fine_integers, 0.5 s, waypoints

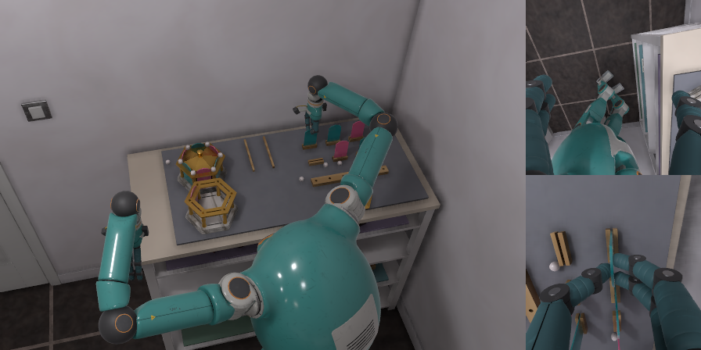R 472 -539 113, 3 -2 -100, 86 -51 4, 0, tips 0 -9 145, 12 6 146, -12 6 146. L 355 340 287, 0 1 -100, 73 -69 -1, 126, tips 0 75 145, 12 -74 147, -12 -74 147. Base. Camera -521 710 1682, 46 -46 -76, -69 -72 1
47167,-53910,11265,27025,15392,321,0,0,-912,14493,1151,614,14640,-1152,622,14640,35468,33968,28683,-28798,-12391,12,12610,0,7515,14544,1151,-7405,14655,-1151,-7405,14655,0,0,0

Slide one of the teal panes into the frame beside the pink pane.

47159,-52807,14309,27154,15157,327,0,0,295,13939,1152,-315,14262,-1151,-307,14263,35463,33973,28688,-28800,-12392,8,12610,0,7515,14544,1151,-7404,14655,-1152,-7405,14655,2,9,-3
